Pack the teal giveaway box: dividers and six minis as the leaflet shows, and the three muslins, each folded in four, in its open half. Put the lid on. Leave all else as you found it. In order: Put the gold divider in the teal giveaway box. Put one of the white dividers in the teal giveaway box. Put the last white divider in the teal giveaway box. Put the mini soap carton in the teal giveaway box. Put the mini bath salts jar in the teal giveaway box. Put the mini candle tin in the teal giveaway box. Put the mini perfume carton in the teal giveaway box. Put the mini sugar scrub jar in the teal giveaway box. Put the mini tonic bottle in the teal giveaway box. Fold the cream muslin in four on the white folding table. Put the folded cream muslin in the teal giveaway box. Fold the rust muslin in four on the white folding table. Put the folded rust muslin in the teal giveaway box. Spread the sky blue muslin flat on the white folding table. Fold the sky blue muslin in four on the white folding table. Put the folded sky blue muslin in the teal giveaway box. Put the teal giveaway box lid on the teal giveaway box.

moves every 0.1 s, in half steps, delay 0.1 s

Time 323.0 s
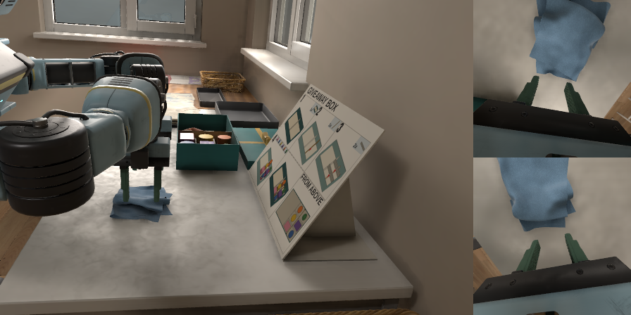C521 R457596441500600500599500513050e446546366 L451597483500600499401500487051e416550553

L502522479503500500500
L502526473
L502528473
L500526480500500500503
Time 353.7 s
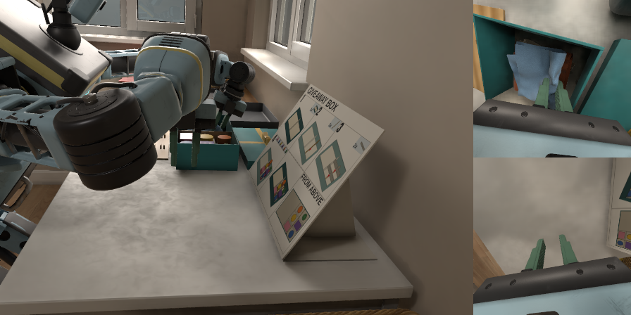C521 R478575442499600500599501513029e463538369 L489600582465594495593535512016e434547608

L501494499
L503490500
L504482501500500497500
L507474502
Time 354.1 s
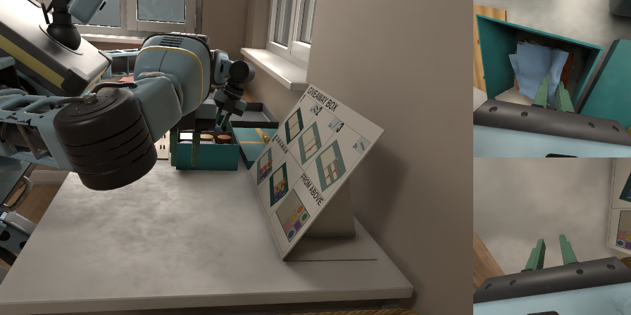C521 R478575442499600500599501513029e463538369 L489599582465594495593535512016e434547608

L507468502500500497500e499478499
L507462499500500494503
L506456500502500487500
L503450500503500480506
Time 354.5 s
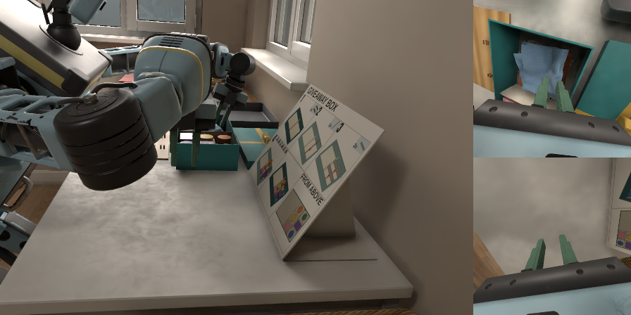C521 R478575442499600500599501513029e463538369 L491593582468595495594532513018e434543608

L500446497503500475500
L496444493503500472512
L492446489503500472500
L490450487503500475504
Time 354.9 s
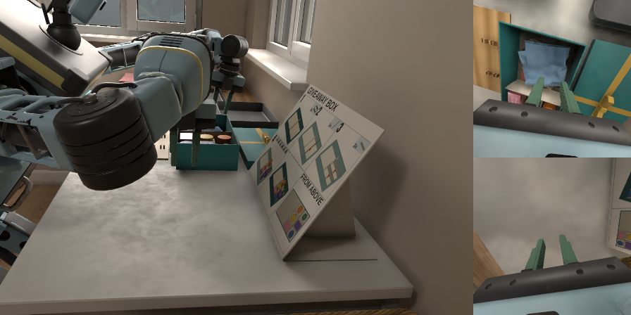C521 R478575442499600500599501513029e463538369 L491581581485599498598515513036e428539612

L492462489502500482500
L495476491500500489500
L496490496
hold
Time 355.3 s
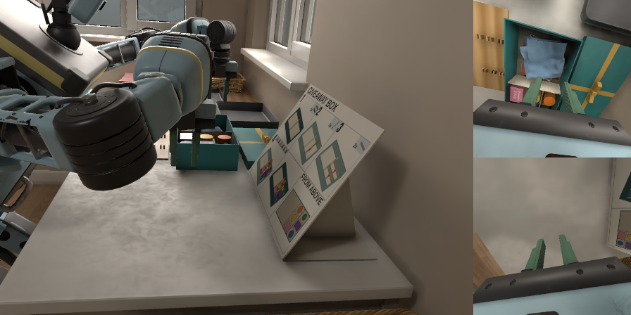C521 R478575442499600500599501513029e463538369 L489573579500600500599501513040e422537615

L500500500500500500500
hold
hold
L509500497
L519502493
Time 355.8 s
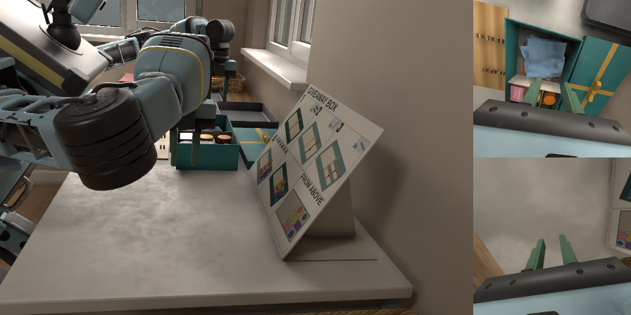C521 R478575442499600500599501513029e463538369 L489572579500600500599500513040e422537615

L531506486
L544508482e536492474
L553510477e543492467
L557508476e543496464
